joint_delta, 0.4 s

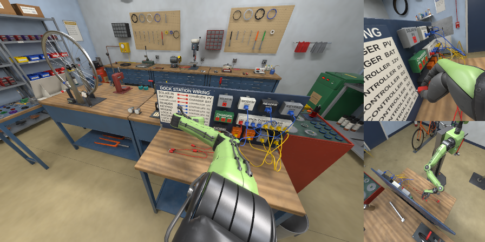R joints 5 63 82 -109 157, 332 -724 216, 18 -76 -63, -94 -31 11, 0, tips 11 37 123, 17 59 125, 7 45 63, -10 43 56. Torso joints 810. Base. Head -60 36. Camera 94 -76 702, 41 -70 -58, -86 -50 0

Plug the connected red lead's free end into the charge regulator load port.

R498501499501501500t507526489i504474488m500500500r500500500 B500500487
